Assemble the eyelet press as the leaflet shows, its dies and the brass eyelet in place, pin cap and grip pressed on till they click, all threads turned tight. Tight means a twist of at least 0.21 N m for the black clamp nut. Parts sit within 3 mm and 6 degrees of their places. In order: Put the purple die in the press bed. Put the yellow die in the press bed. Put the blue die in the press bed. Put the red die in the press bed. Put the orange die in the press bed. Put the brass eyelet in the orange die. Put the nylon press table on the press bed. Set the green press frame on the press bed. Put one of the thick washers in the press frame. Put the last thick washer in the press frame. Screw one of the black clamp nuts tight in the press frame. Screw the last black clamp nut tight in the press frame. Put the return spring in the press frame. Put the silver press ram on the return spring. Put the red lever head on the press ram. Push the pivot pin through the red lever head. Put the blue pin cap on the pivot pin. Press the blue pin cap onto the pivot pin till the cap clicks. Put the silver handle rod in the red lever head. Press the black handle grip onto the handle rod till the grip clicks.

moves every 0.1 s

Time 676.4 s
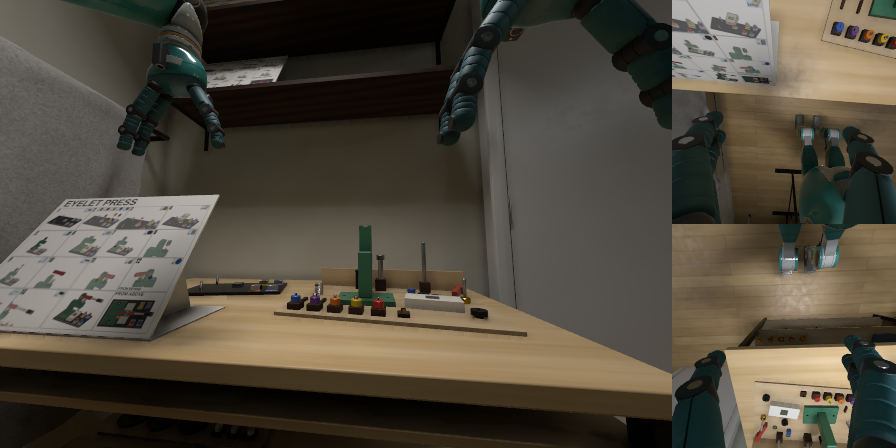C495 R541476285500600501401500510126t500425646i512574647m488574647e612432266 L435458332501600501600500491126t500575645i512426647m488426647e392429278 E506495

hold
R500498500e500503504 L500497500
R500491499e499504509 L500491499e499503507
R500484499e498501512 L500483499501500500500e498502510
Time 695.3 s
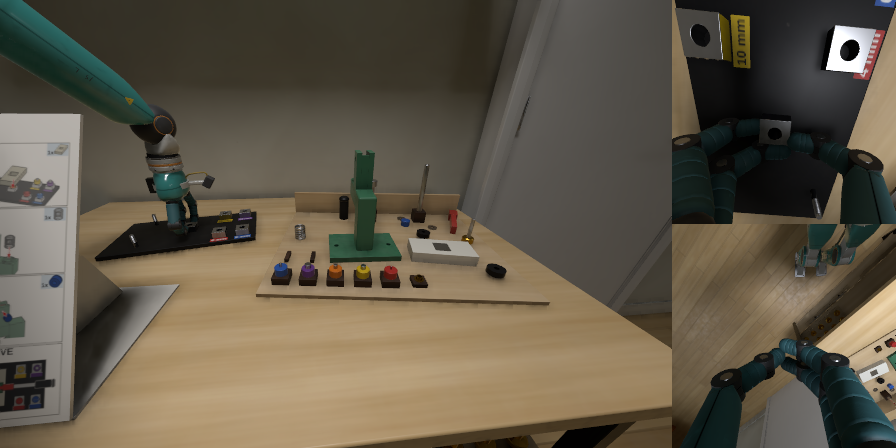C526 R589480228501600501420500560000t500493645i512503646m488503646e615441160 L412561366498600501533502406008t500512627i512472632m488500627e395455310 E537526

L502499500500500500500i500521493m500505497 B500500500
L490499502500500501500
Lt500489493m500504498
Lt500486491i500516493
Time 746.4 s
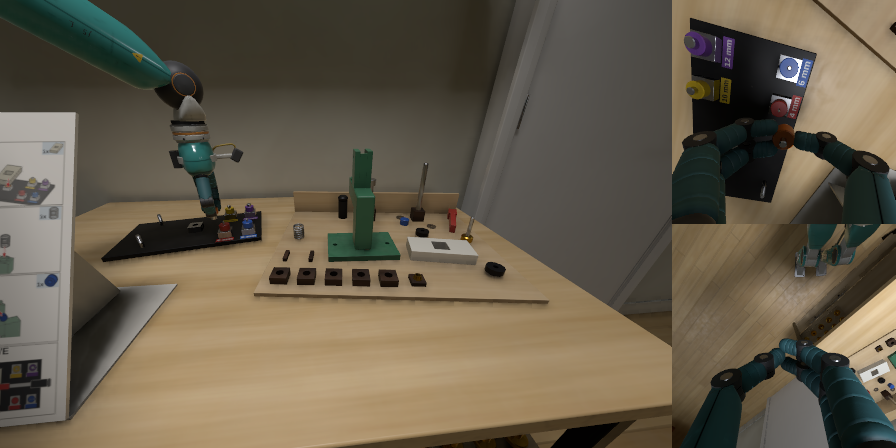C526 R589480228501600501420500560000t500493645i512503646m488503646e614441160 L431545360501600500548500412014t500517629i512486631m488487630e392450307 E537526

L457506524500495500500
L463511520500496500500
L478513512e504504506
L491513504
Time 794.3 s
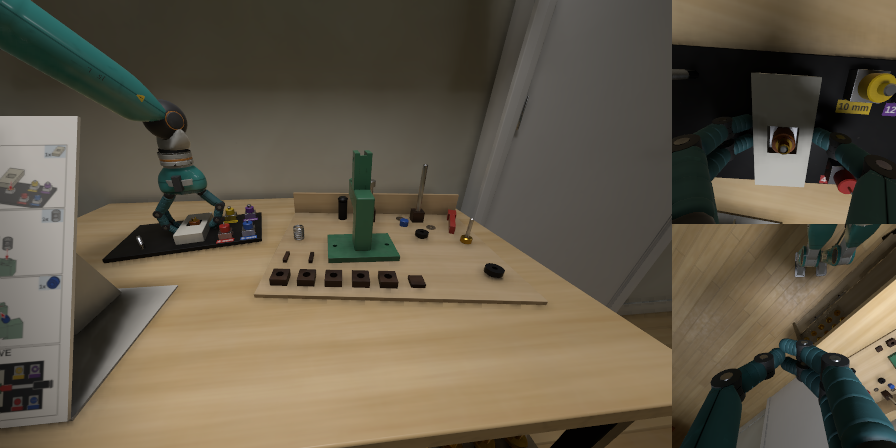C526 R589480228501600501420500560000t500493645i512503646m488503646e614441160 L416558368499600501595501530059t500537639i512461641m488460641e395457311 E537526

L500493500i500499500
L501484500t500503499
L501476500t500501501
L500473500
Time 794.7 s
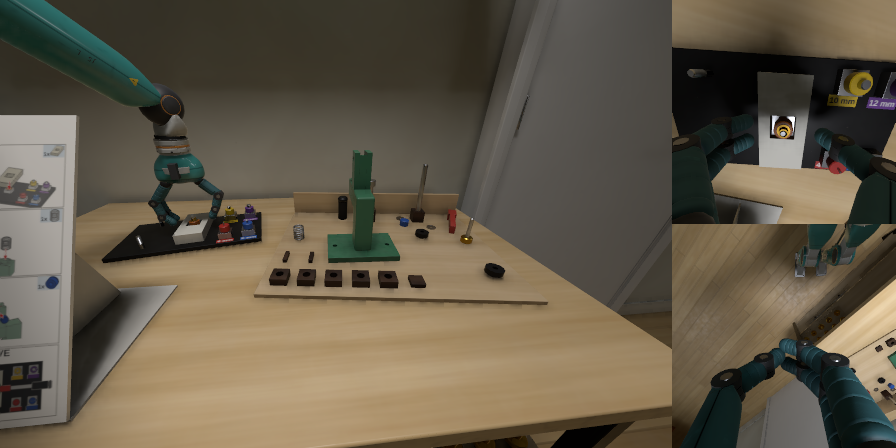C526 R589480228501600501420500560000t500493645i512503646m488503646e614441160 L416551368498600501595501530064t500541639i512460641m488460641e393454309 E537526

L500475500
L500481500
L501488500
L500494500
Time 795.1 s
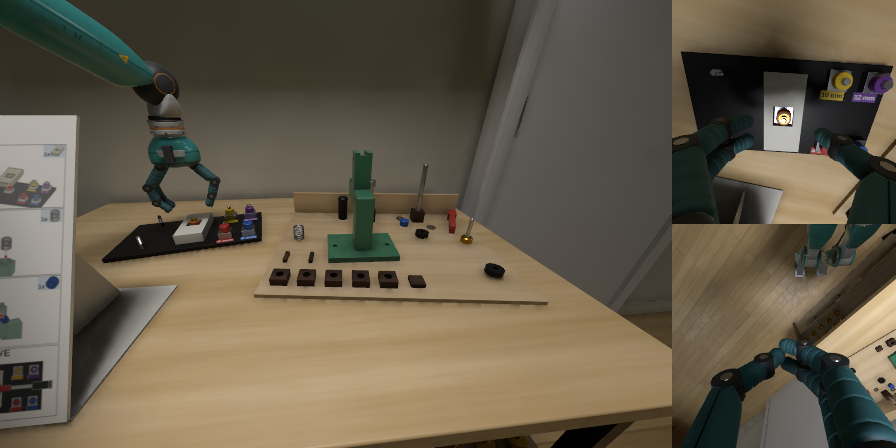C526 R589480228501600501420500560000t500493645i512503646m488503646e614441160 L416543368498600501595501531064t500541640i512460641m488460641e391450307 E537526

hold
hold
B499500501
B492500511
L500500500 B479499528
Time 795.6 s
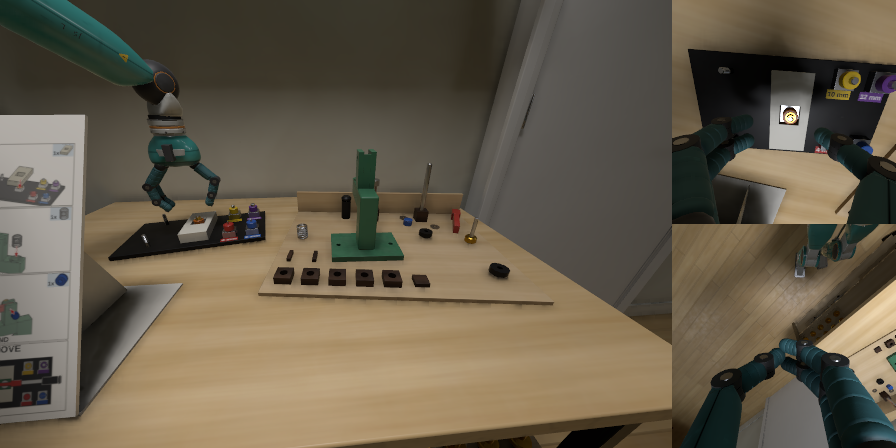C526 R589480228500600500420500560000t500493645i512503646m488503646e613441159 L416543368498600500595502530064t500541640i512460641m488460641e392450308 E537526

B466497545
B458496555
B457496556
B463497548
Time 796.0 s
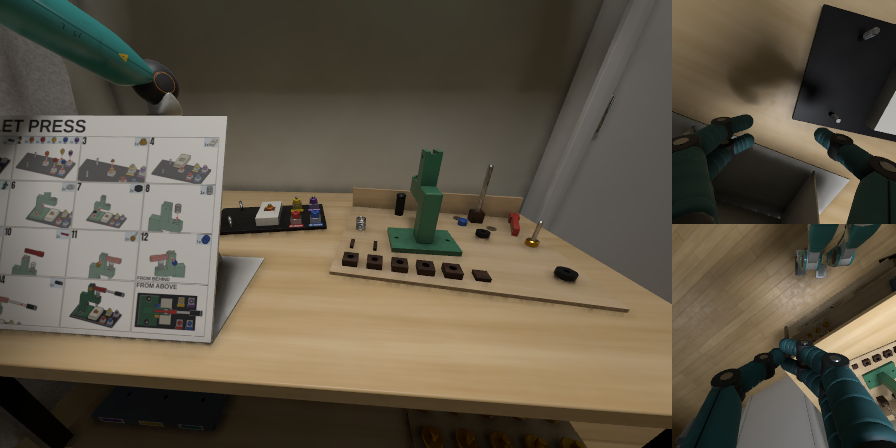C526 R589480227501600501420500560000t500493645i512503646m488503646e615441160 L416543368498600501595501531064t500541640i512460641m488460641e395450311 E537526

B476499532
B491500513
hold
hold
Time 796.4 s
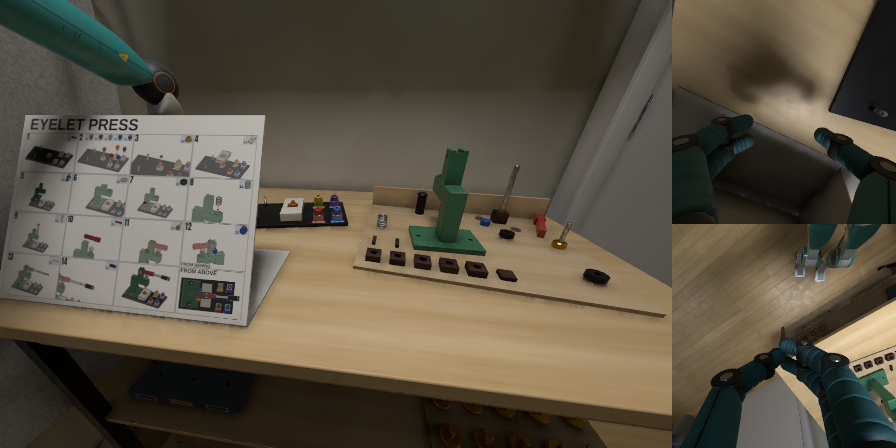C526 R589480228501600501420500560000t500493645i512503646m488503646e614441160 L416543368498600501595501530064t500541640i512460641m488460641e391450306 E537526

hold
hold
hold
hold
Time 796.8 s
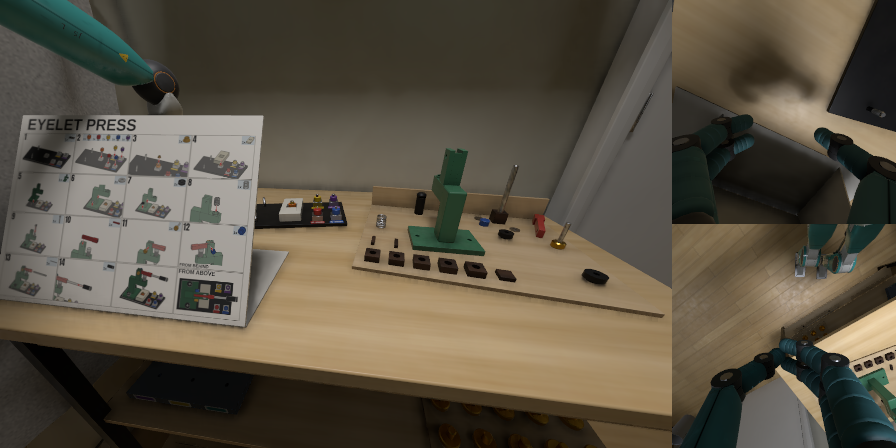C526 R589480228501600501420500560000t500493645i512503646m488503646e614441160 L416543368498600501595501530064t500541640i512460641m488460641e391450307 E537526

hold
hold
hold
L508494500
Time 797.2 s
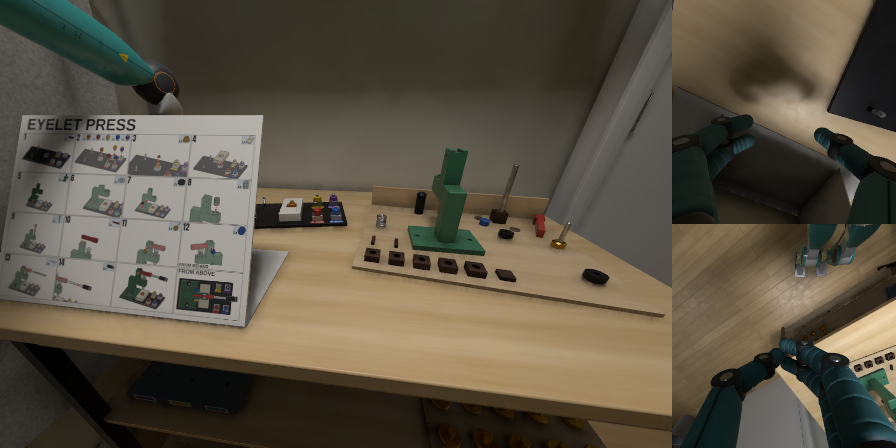C526 R589480228501600501420500560000t500493645i512503646m488503646e614441160 L416543368498600501595501531064t500541640i512460641m488460641e391450307 E537526

L519487501
L534479502500498500500
L546473502501495500500t500498498i500504494m500504494
L553475499502486500500t500495493i500505493m500505493
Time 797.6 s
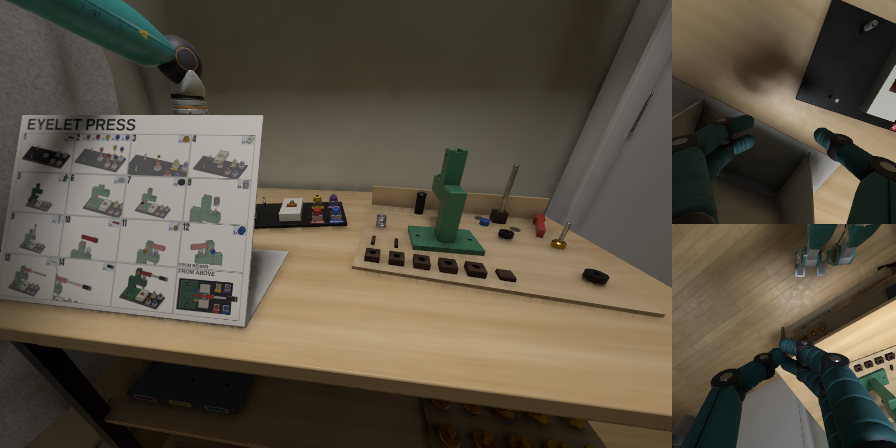C526 R589480228501600501420500560000t500493645i512503646m488503646e614441160 L432533369498600502593501536060t500540639i512463638m488463638e394450308 E537526

L557480496503477499500i500505493m500505493
L558485494504470498500i500504494m500504494
L558488492504466498500t500499498
L558489492504465497500t500499498
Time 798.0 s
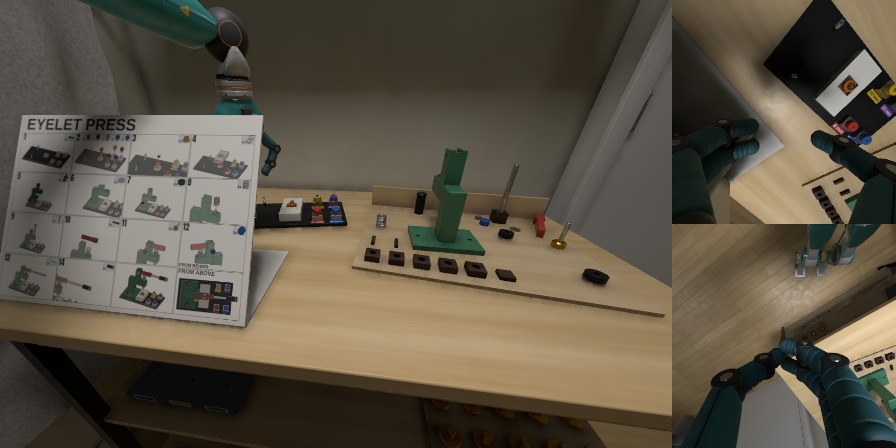C526 R589480228501600501420500560000t500493645i512503646m488503646e614441160 L457527366499600507568495573051t500536632i512468631m488468631e401450314 E537526

L557489492505465496500t500498498e527500515
L557489492505465495500t500497500i500501499m500501499e531498515
L557488492504465495500t500497502i500504499m500504499e534499515
L558489492504464495500t500499499i500500499m500499500e537500514
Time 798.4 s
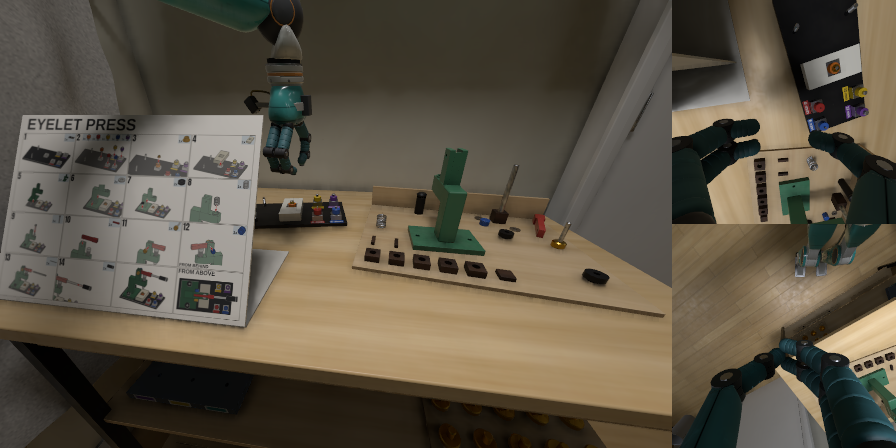C526 R589480228501600501420500560000t500493645i512503646m488503646e614441160 L482522363501599514522486597046t500533632i512470630m488470630e414450321 E537526

L557489492504465494500i500499500m500499500
L558487492504465493500
L557490492504465493500
L558489492504465492500
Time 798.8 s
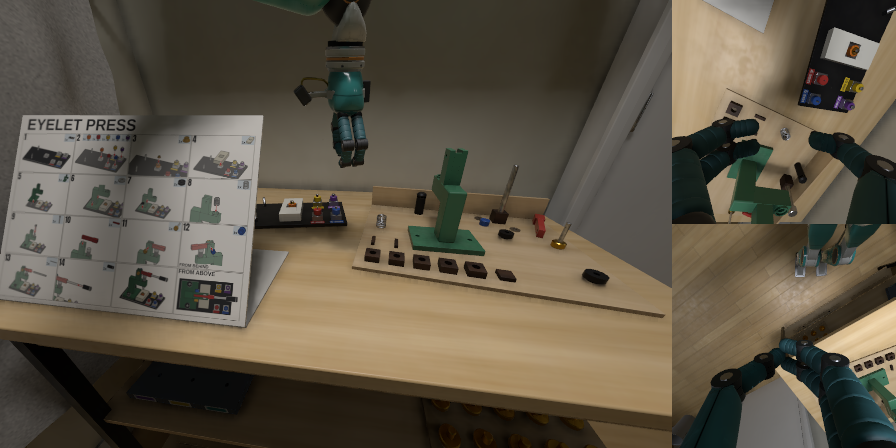C526 R589480228501600501420500560000t500493645i512503646m488503646e614441160 L507517360502598520470481593048t500533630i512468630m488468630e433450325 E537526

L558489492504466491500
L557489492504466491500e550497499
L557488492503466490500e552497496
L557488492503466490500e552498492
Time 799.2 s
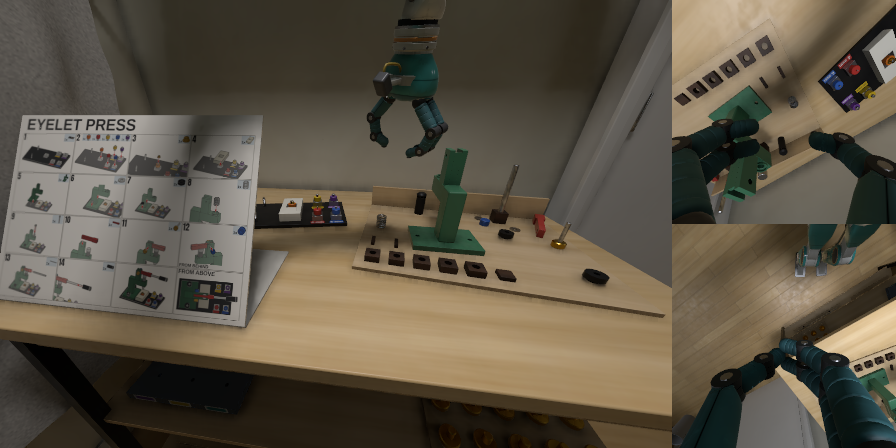C526 R589480228501600501420500560000t500493645i512503646m488503646e614441160 L532512356504596526426485565048t500533630i512468630m488468630e454450325 E537526

L557489492503466489500
L554489493504469489500
L548492493503472490500
L538499495502478492500
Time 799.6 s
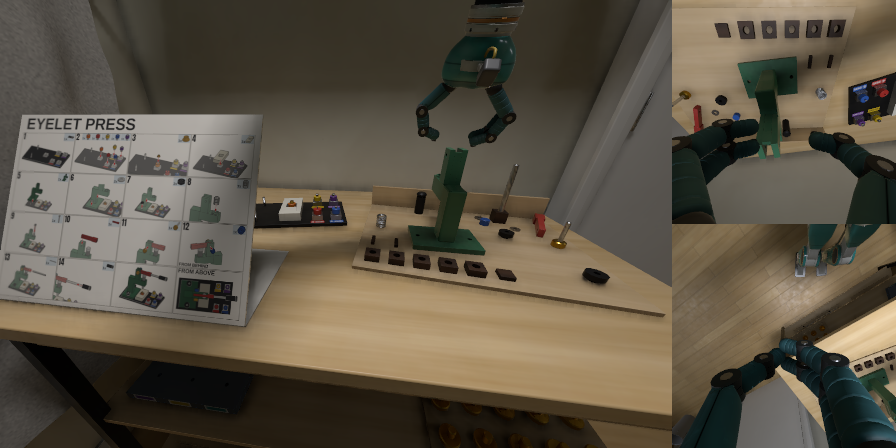C526 R589480228501600501420500560000t500493645i512503646m488503646e614441160 L554508353505595532404496526048t500533630i512468630m488468630e477450319 E537526

L528506498502484494500
L515510500502492496500
L505510501501497498500
L500506501
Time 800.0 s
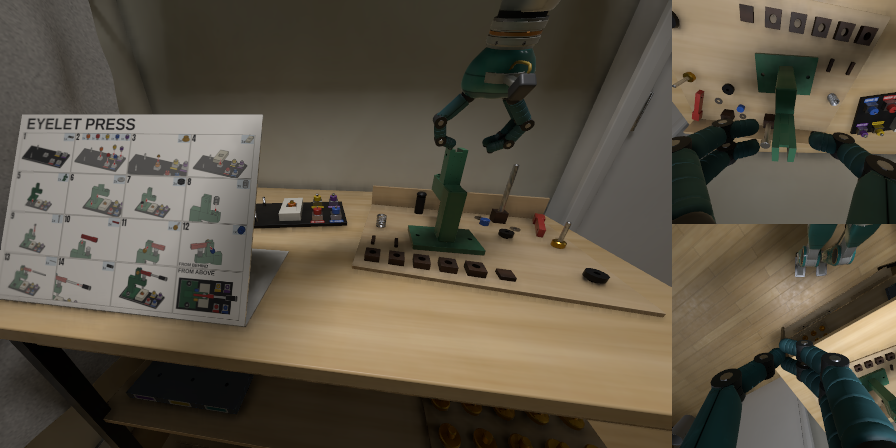C526 R589480228501600501420500560000t500493645i512503646m488503646e614441160 L560511353505594534401500515048t500533630i512468630m488468630e484453316 E537526

hold
hold
hold
hold
L500505502
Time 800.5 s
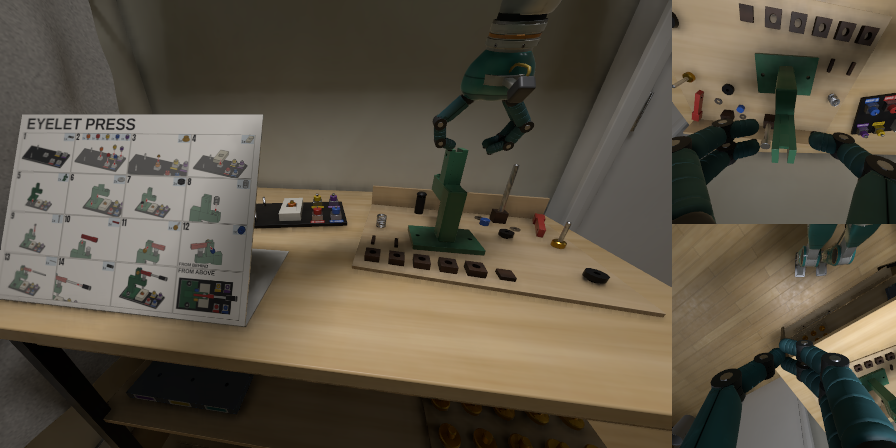C526 R589480228501600501420500560000t500493645i512503646m488503646e614441160 L560512353505594534401500515048t500533630i512468630m488468630e484453316 E537526

L500511504500501500500
L500519507
L500524509
L501525510501501500500
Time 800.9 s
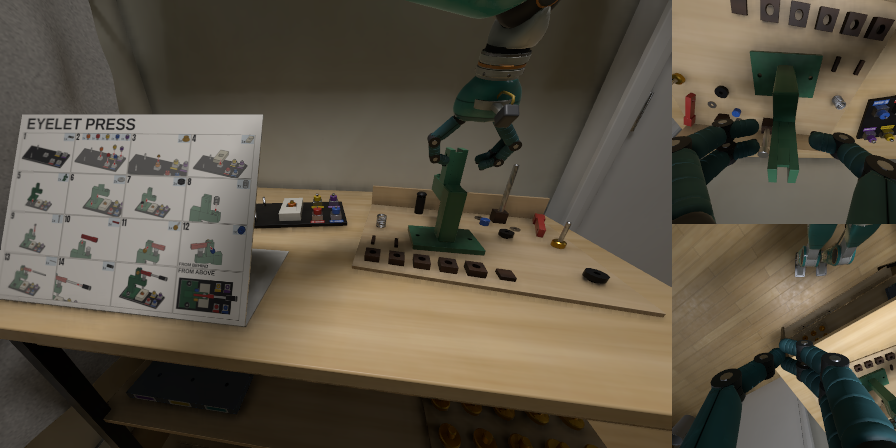C526 R589480228501600501420500560000t500493645i512503646m488503646e614441160 L560520357506594534401500516048t500533630i512468630m488468630e485458316 E537526

L501523509
L501521508
L501520507
L502518507
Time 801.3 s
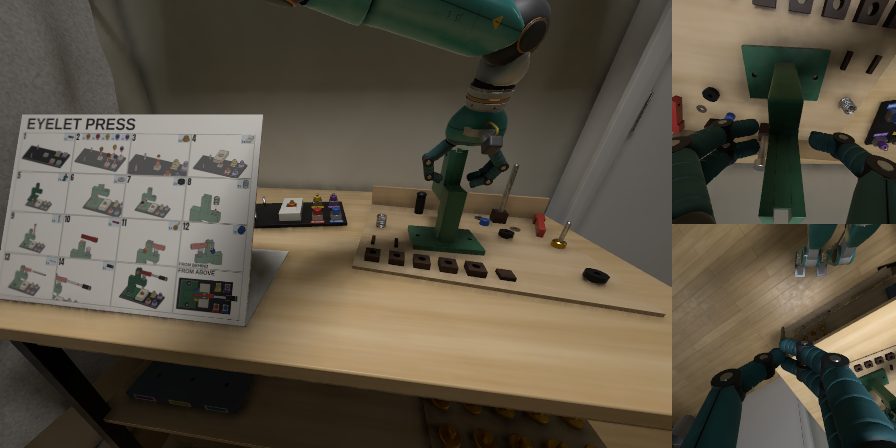C526 R589480228501600501420500560000t500493645i512503646m488503646e614441160 L561529360506594534401500517048t500533630i512468630m488468630e487464315 E537526

L501517506
L501513505
L501509503
hold
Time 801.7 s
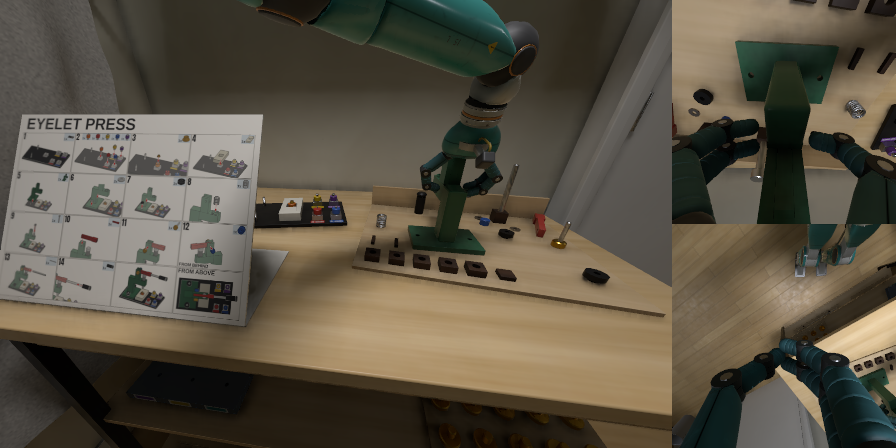C526 R589480228501600501420500560000t500493645i512503646m488503646e614441160 L561534362506594534401500517048t500533630i512468630m488468630e490467313 E537526

hold
hold
L500500500t500497499i500504500m500504500
Lt500496499i500505500m500505500
Lm500505500
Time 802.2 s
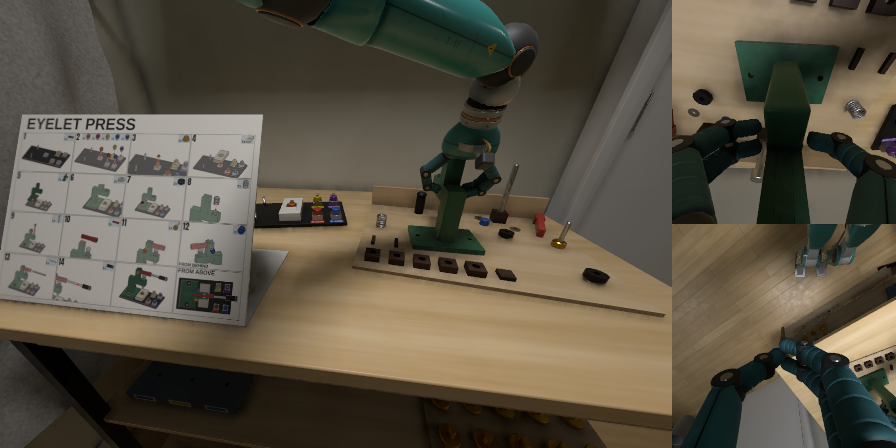C526 R589480228501600501420500560000t500493645i512503646m488503646e614441160 L561534362506594535401500517042t500530629i512471630m488472630e489468313 E537526

Lt500494500i500505500m500505500
Li500505500m500505500
Lt500496500m500505500
Lt500497500i500505500m500505500
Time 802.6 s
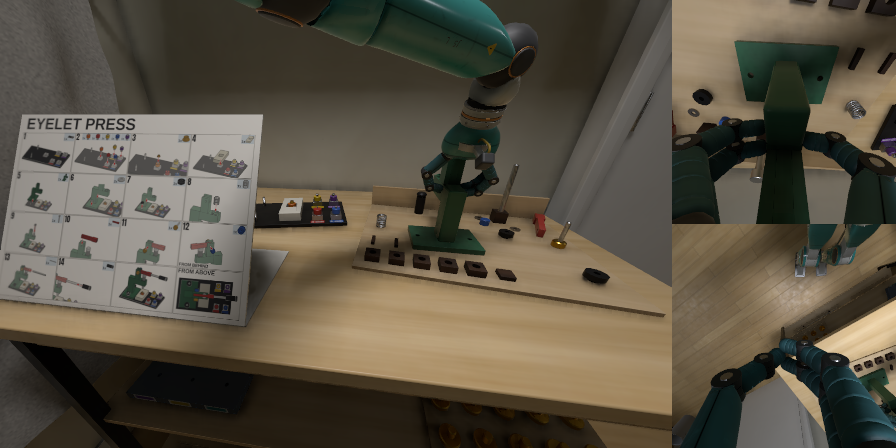C526 R589480228501600501420500560000t500493645i512503646m488503646e614441160 L561534362506594535401500517032t500526629i512476630m488477631e489468313 E537526

Lt500502500i500505500m500505500
Lt500499499i500502499m500502499
Lt500492496i500506497m500507497
Lt500485492i500511494m500511494
Lt500484492i500512494m500512494
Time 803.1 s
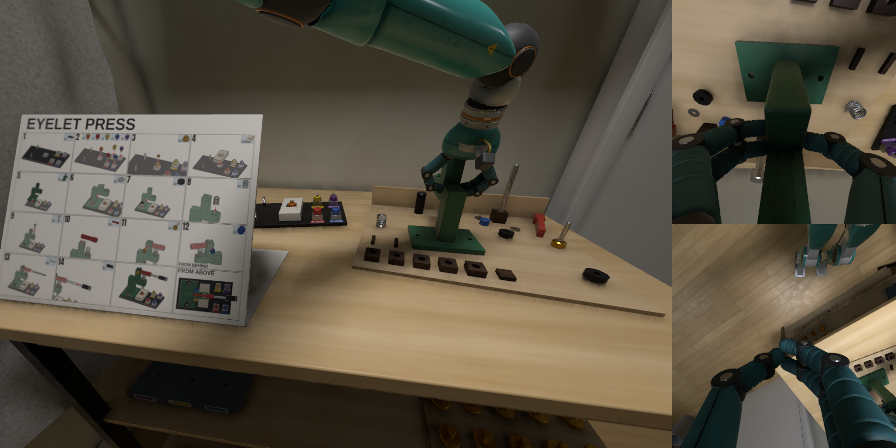C526 R589480228501600501420500560000t500493645i512503646m488503646e614441160 L561535362506594535401500517028t500524628i512478630m488479630e490468313 E537526

Lt500484493i500514495m500514494
Li500514495
hold
Li500514494m500515494
hold
L499498500
L497492501500501500500
L493483502499503500500
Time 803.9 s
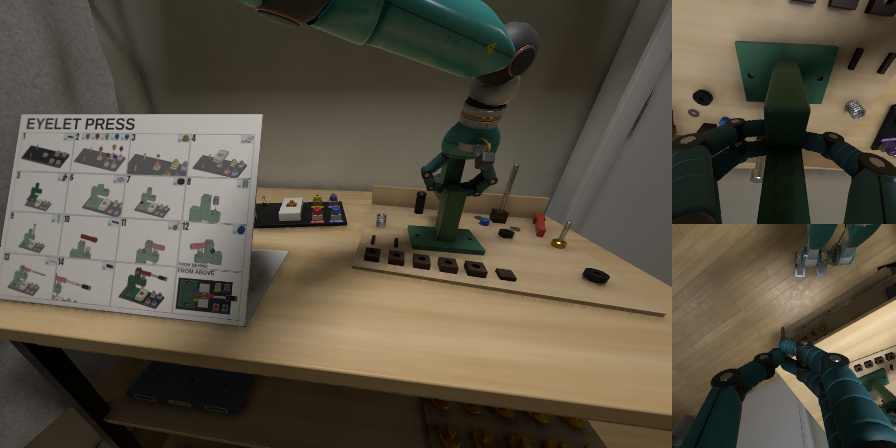C526 R589480228500600501420500560000t500493645i512503646m488503646e614441160 L560534362506594534402499517028t500524629i512478630m488479631e489467314 E537526

L479474506499508500500
L466467509498514501500t500483490i500514493m500514492
L456466510497517502500
L455469510497518501500
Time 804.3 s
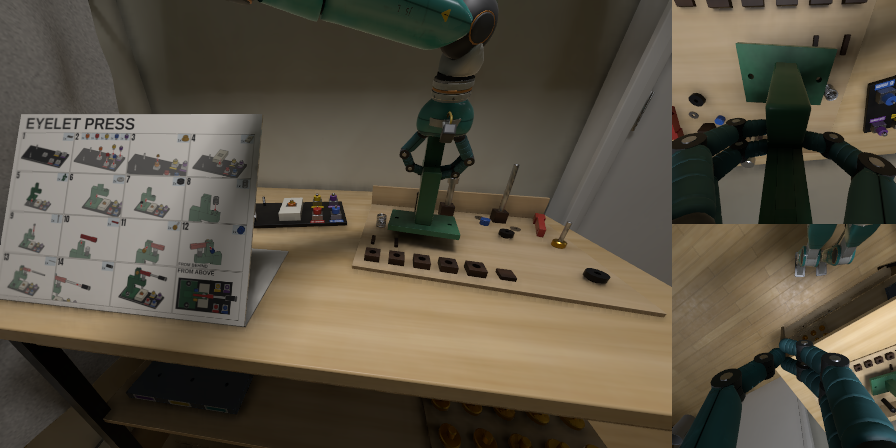C526 R589480227501600501420500560000t500493645i512503646m488503646e614441160 L547524365509595530406498534028t500524630i512479631m488479631e472460322 E537526

L455475510498518501500
L454482510498518501500
L453487511498518501500
L452490512498518500500
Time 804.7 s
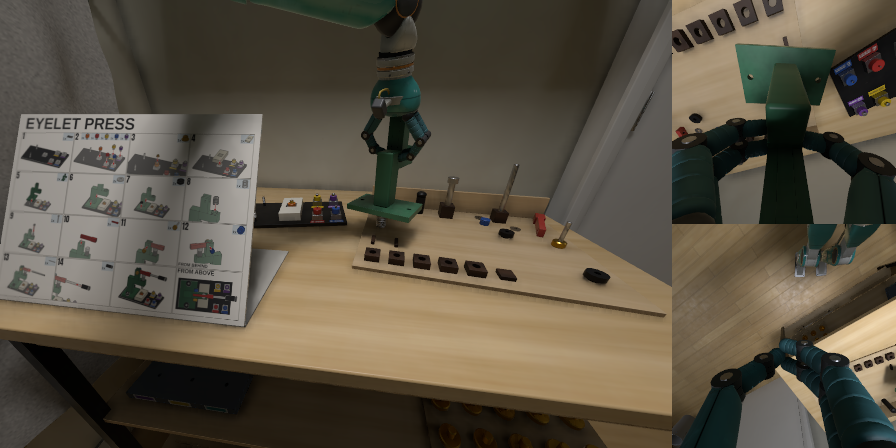C526 R589480228501600501420500560000t500493645i512503646m488503646e614441160 L528517370516596525419498558028t500524630i512479631m488479631e450455327 E537526

L450493512498518500500
L450495511498518500500e457496497
L451496511499518500500e460496495
L451495511500518499500e462498494
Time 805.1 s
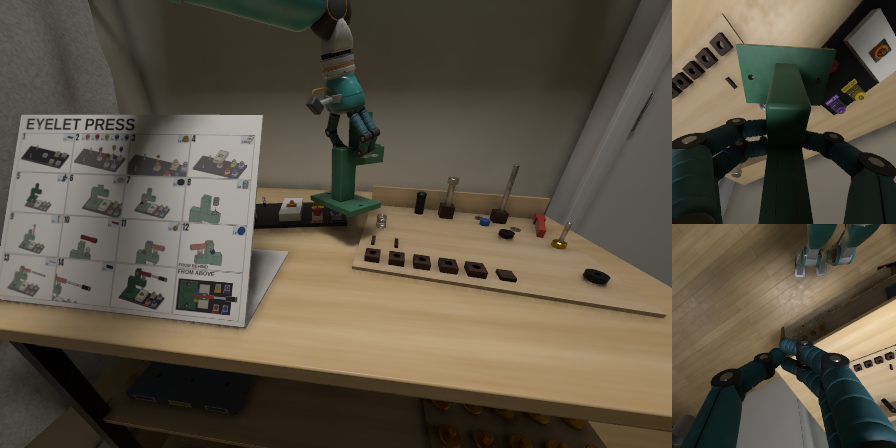C526 R589480227501600501420500560000t500493645i512503646m488503646e614441160 L507517375522596518437500578028t500524630i512479631m488479631e430455325 E537526

L450497511500518499500e465499493
L450495512500518499500e467500491
L450495512500518499500e472499491
L450496511500518499500e475499491
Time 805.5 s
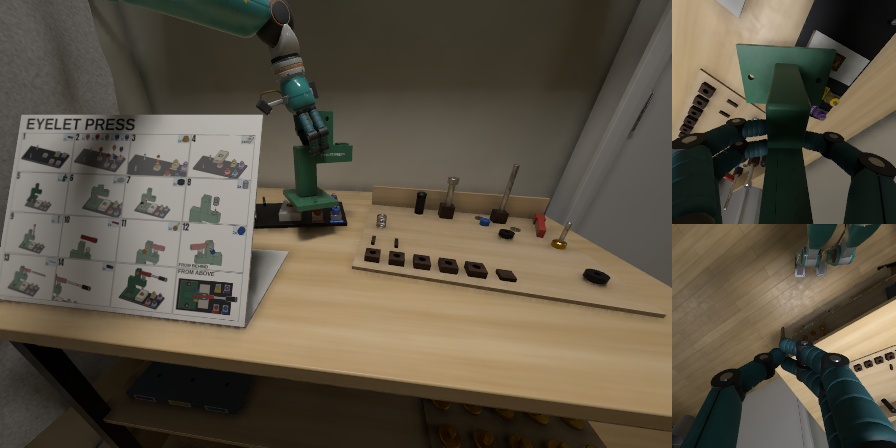C526 R589480228501600501420500560000t500493645i512503646m488503646e614441160 L485517380527596511460501592028t500524630i512479631m488479631e416455322 E537526

L451495512501518498500e478499491
L451497511501518498500e482502493
L455501510501516498500e486503494
L463507508501514498500e492504497
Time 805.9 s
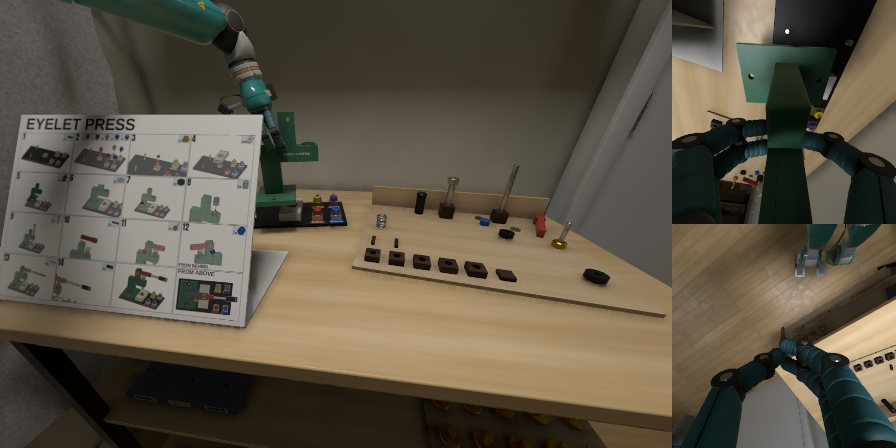C526 R589480228501600501420500560000t500493645i512503646m488503646e614441160 L465518385532595505485500599028t500524630i512479631m488479631e408456318 E537526

L478510505501509499500e497504499
L492508501
L499504499
hold
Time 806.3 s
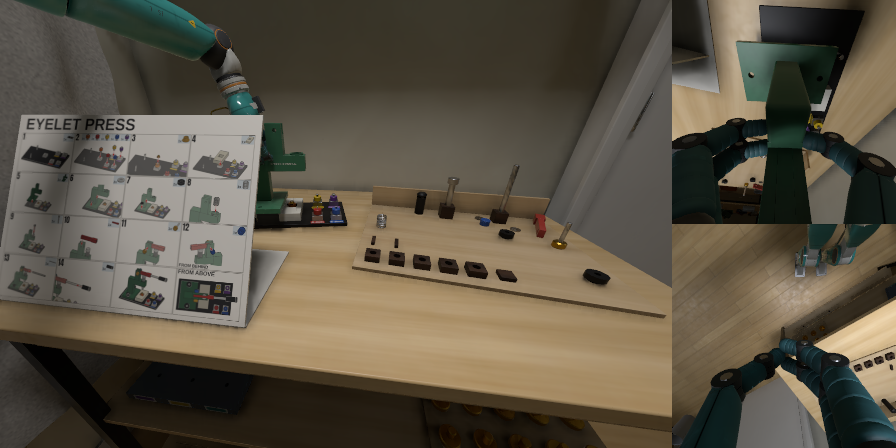C526 R589480228501600501420500560000t500493645i512503646m488503646e614441160 L459523387534594503493500600028t500524630i512479631m488479631e407458318 E537526

hold
hold
hold
hold
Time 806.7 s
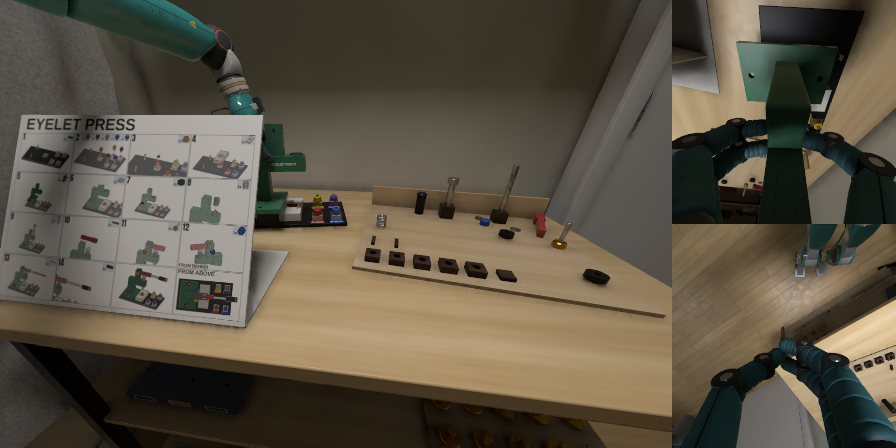C526 R589480228501600501420500560000t500493645i512503646m488503646e614441160 L459523387534594503493500600028t500524630i512479631m488479631e407458318 E537526

hold
hold
L500495498
hold
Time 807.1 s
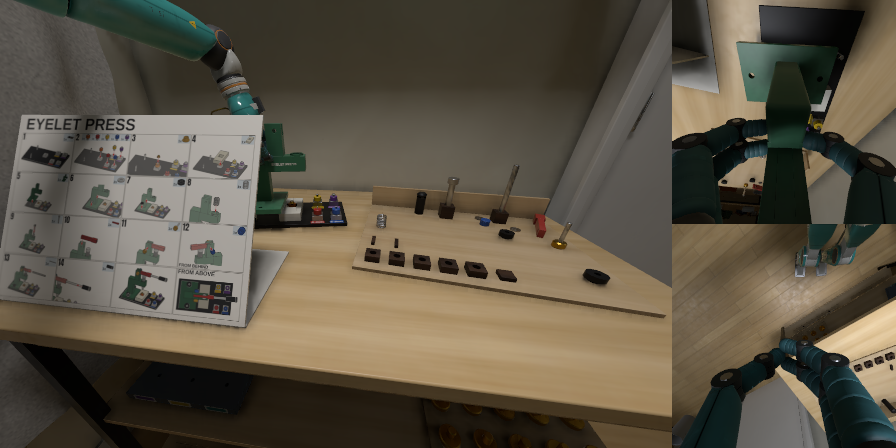C526 R589480228501600501420500560000t500493645i512503646m488503646e614441160 L459523387533594503493500600028t500524630i512479631m488479631e407458318 E537526

hold
hold
L497495502
L494495505
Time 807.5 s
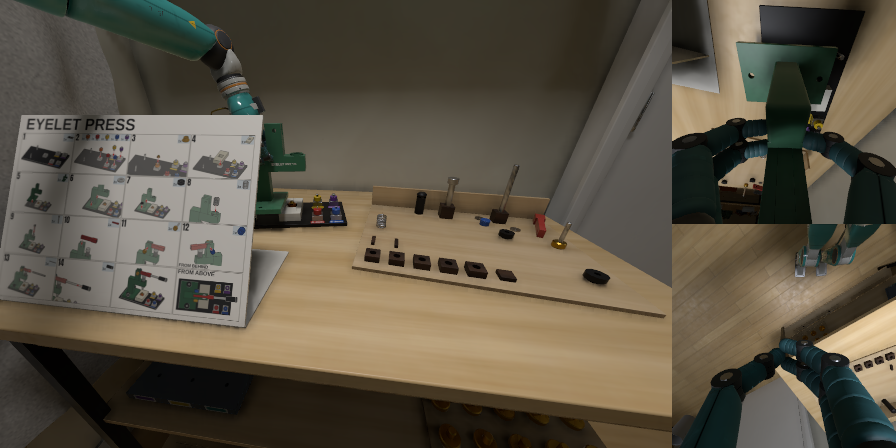C526 R589480228501600501420500560000t500493645i512503646m488503646e614441160 L459523387533594503493500600028t500524630i512479631m488479631e407458318 E537526

L491495509
L488496513
L487497515499499499500
L487497514
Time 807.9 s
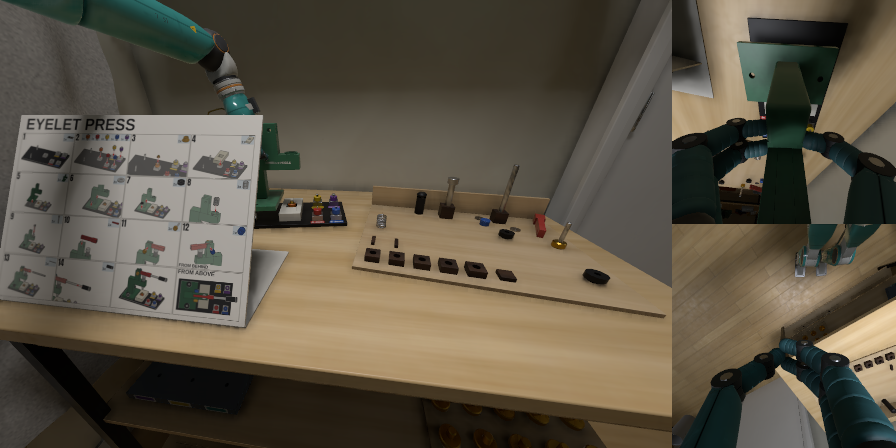C526 R589480228501600501420500560000t500493645i512503646m488503646e614441160 L454523392534594502492500600028t500524630i512479631m488479631e411461320 E537526

L491498509
L495499505
hold
hold
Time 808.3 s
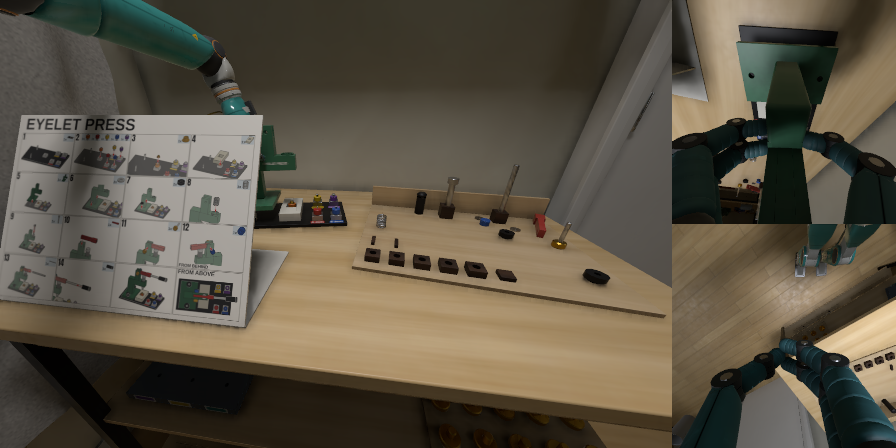C526 R589480228501600501420500560000t500493645i512503646m488503646e614441160 L451525395535594502492501600028t500524630i512479631m488479631e414463322 E537526

hold
hold
L500497499
L500499499
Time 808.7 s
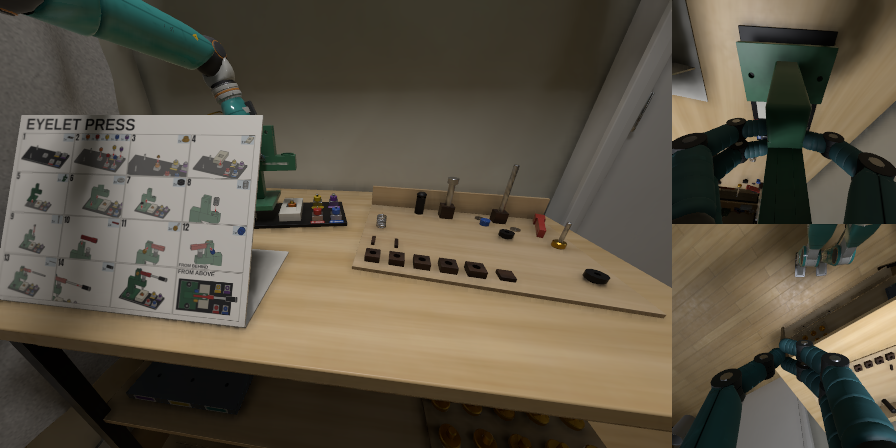C526 R589480228501600501420500560000t500493645i512503646m488503646e614441160 L451525395534594502492501600028t500524630i512479631m488479631e414463322 E537526

L500501499
L499501499
L499501499
L499501499
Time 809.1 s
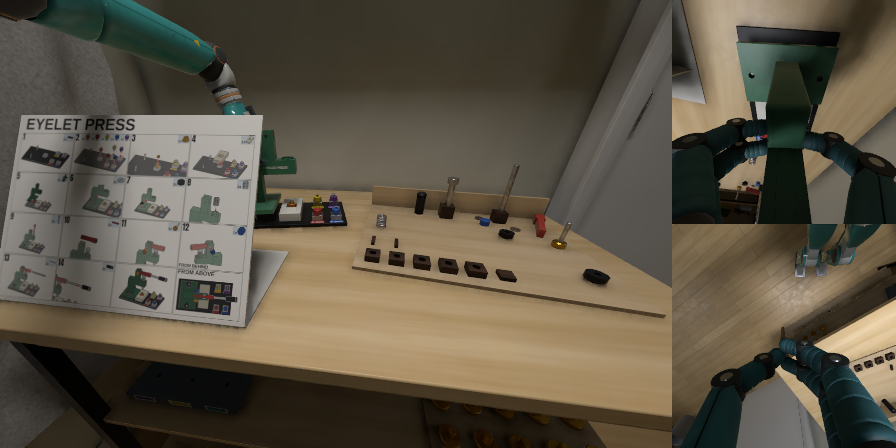C526 R589480228501600501420500560000t500493645i512503646m488503646e614441160 L451527395534594502492501600028t500524630i512479631m488479631e414464322 E537526

L500501499
L500500499
L500500499
L499501499
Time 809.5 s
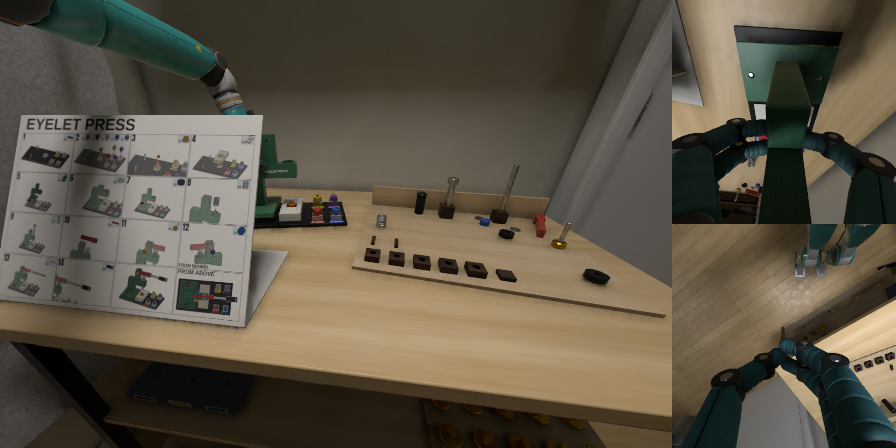C526 R589480228501600501420500560000t500493645i512503646m488503646e614441160 L452530395534594502492501600028t500524630i512479631m488479631e414465322 E537526

L499501499
L499501499
L500501499
L500501499
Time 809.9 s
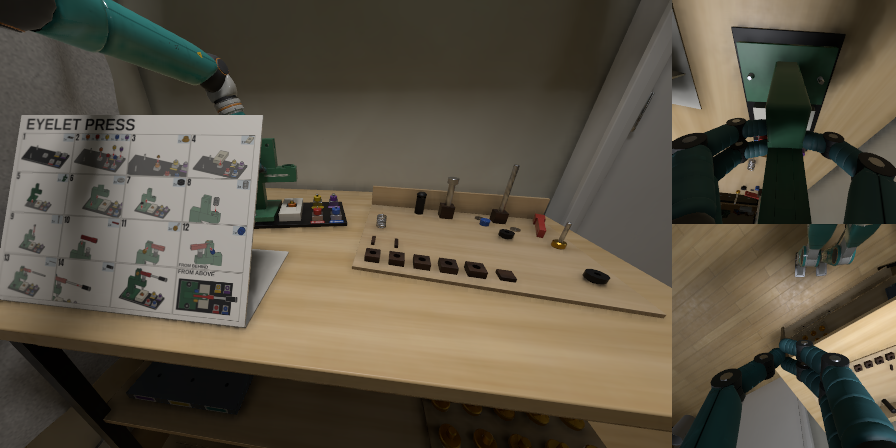C526 R589480228501600501420500560000t500493645i512503646m488503646e614441160 L451532395534594502492501600028t500524630i512479631m488479631e414466322 E537526

L500499499
hold
hold
L500501500t500485492i500511495m500512495
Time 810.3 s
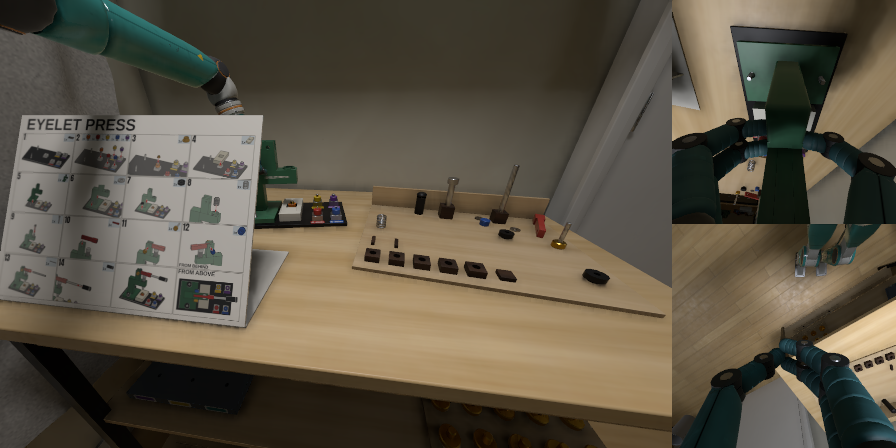C526 R589480228501600501420500560000t500493645i512503646m488503646e614441160 L452533395534594502492501600028t500524630i512479631m488479631e414467322 E537526

Lt500493497i500505498m500505498
Lt500501500i500500501m500500501
Lt500502500i500499500m500499500
Lt500504500i500498500m500498500
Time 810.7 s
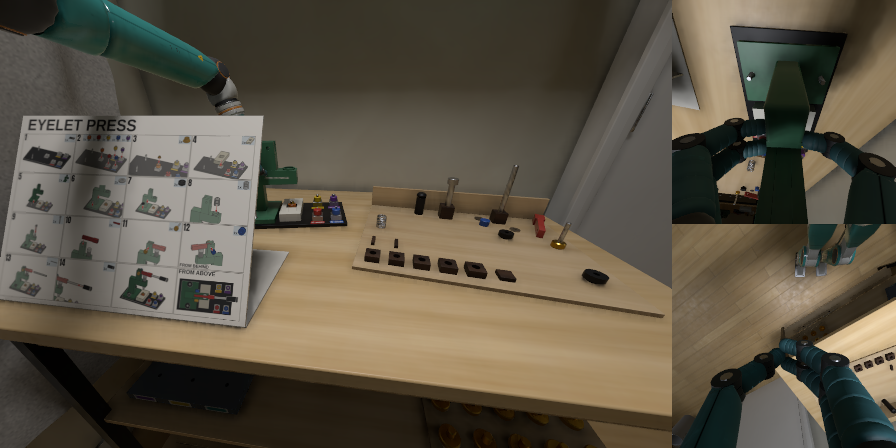C526 R589481228501600501420500560000t500493645i512503646m488503646e614441160 L452533395535594502492500600031t500525630i512477632m488477632e414467322 E537526

Lt500504500i500497499m500497499
Li500497499
Lm500498499
hold
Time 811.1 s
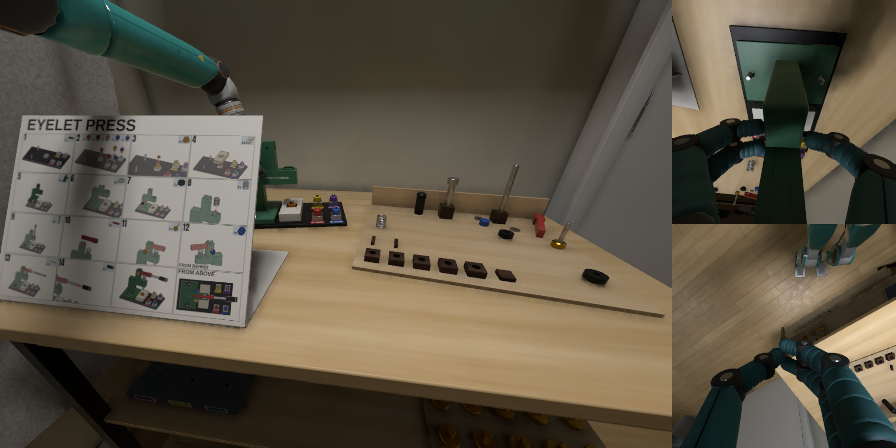C526 R589481228500600501420500560000t500493645i512503646m488503646e614441160 L452533395534594502492501600038t500529630i512473631m488474631e414467322 E537526

Lt500500499
Lt500501500i500498500m500498500
L499499499t500503500i500496500m500496500
L499497500t500503500
L497492500
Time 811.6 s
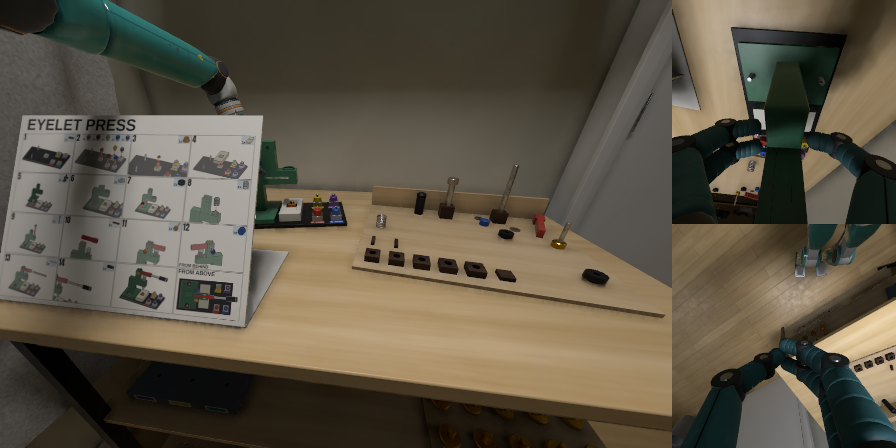C526 R589481228501600501420500560000t500493645i512503646m488503646e614441160 L451533395534594502492501600044t500531630i512470631m488470631e414467322 E537526

L496487500
L492477500
L489467500
L487461500
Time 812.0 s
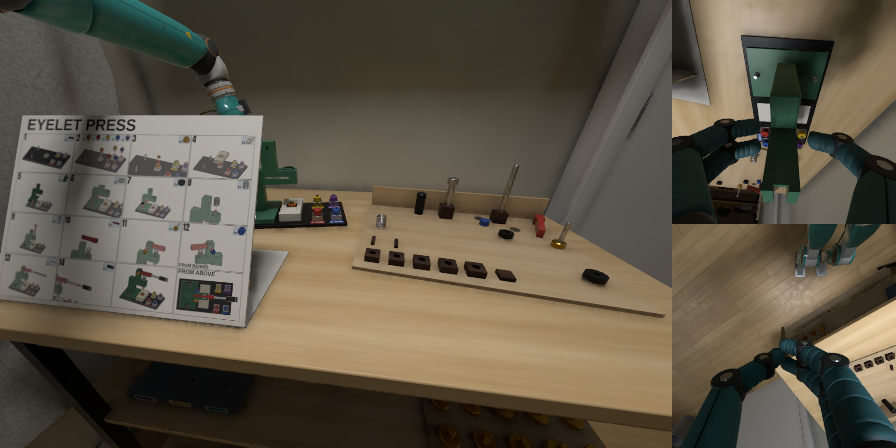C526 R589480228501600501420500560000t500493645i512503646m488503646e614441160 L447522395534594502492500600045t500532630i512469631m488470631e412462321 E537526

L488459499
L493456500
L497456500
L500466500
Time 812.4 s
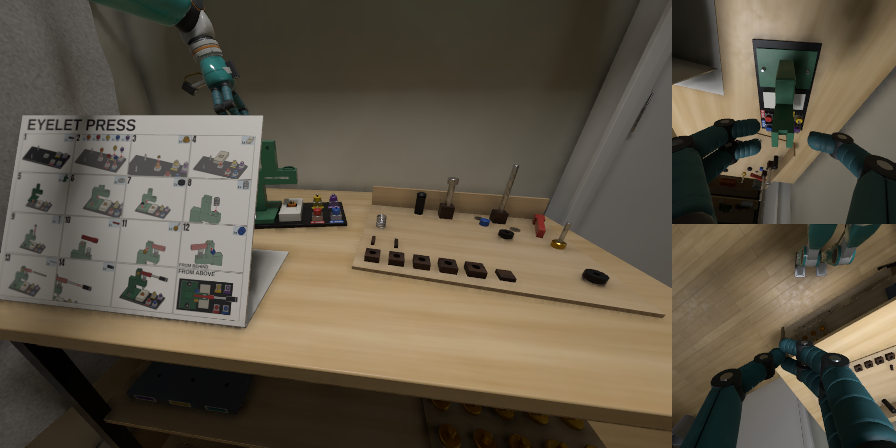C526 R589481228501600501420500560000t500493645i512503646m488503646e614441160 L445504395535594502492500600045t500532630i512469631m488470631e411455320 E537526

L500478500
L500489500
hold
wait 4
L500501501
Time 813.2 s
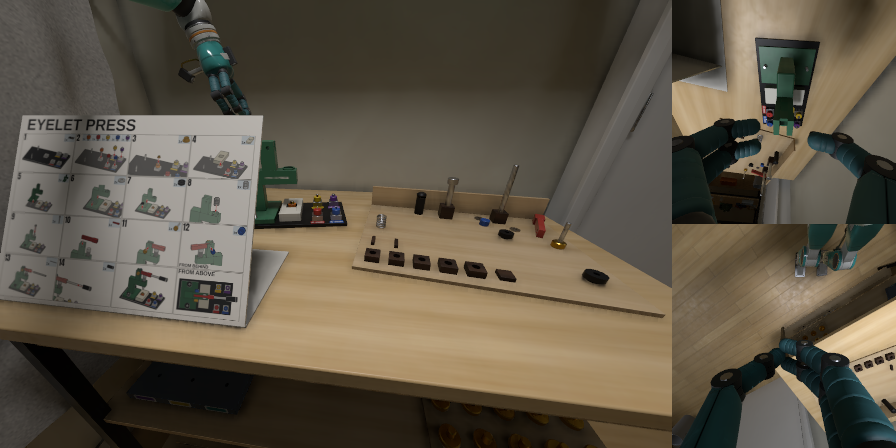C526 R589480228501600501420500560000t500493645i512503646m488503646e614441160 L445500395534594502492501600045t500532630i512469631m488470631e412453320 E537526

hold
hold
hold
B502499498
B509495491
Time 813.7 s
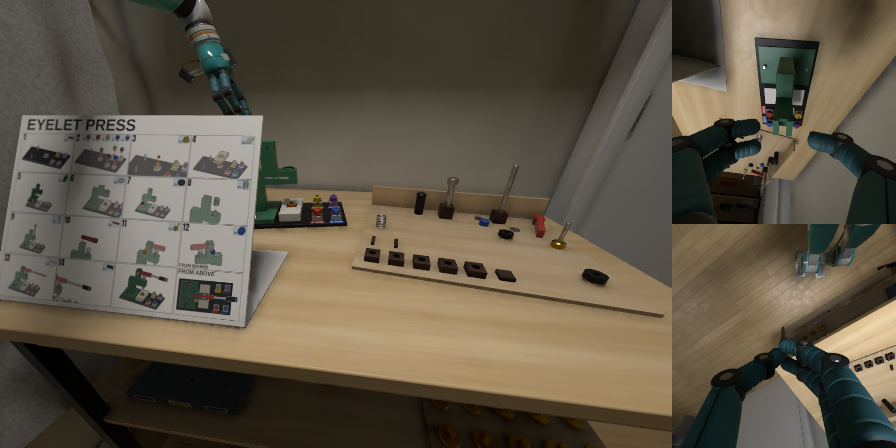C526 R589480228501600501420500560000t500493645i512503646m488503646e614441160 L445500395534594502492501600045t500532630i512469631m488470631e413453321 E537526

L501500501 B520488480
B532481469
B542475460
B548470453
